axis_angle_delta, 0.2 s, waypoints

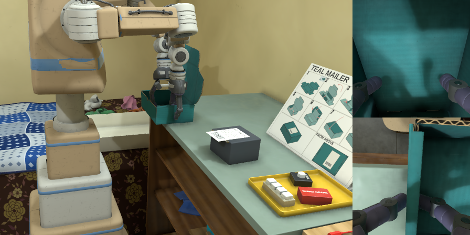R 385 -60 850, 0 0 -100, 1 100 0, 4, tips 0 -11 143, 0 10 144. L 386 59 864, 0 -25 -97, 100 -2 0, 70, tips 0 43 146, 0 -44 148. Base. Camera -111 -1331 1336, 35 87 -34, 94 -35 5

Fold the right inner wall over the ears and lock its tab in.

right position: 0.0 0.1 -0.3; gripper: 0.0; thumb: 0.0 0.6 -0.2; index: 0.0 -0.7 -0.3
left position: 0.0 -1.0 3.0; rotation: -1.00 0.04 0.00 12.7; thumb: 0.0 0.0 0.0; index: 0.0 0.0 0.0
base: 0.0 0.0 0.0
